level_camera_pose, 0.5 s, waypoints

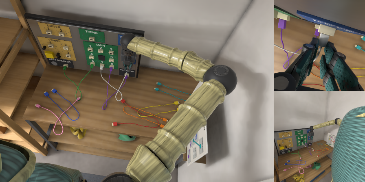R 24 972 759, 2 99 10, 99 -1 -13, 15. Camera 1954, 7 85 52, 100 -8 0
R506743440502599510599499487015

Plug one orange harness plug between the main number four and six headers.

R506743440502599510599499487027
